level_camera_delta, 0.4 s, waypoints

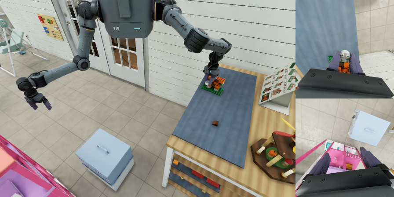R -757 751 699, 0 100 0, 100 0 -6, 94. L 432 691 877, 1 100 0, -60 0 80, 30. Base. Camera 1698, -2 70 72, 100 2 0

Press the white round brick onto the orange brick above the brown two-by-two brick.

R500500500 L543490581500480500470 B500500500
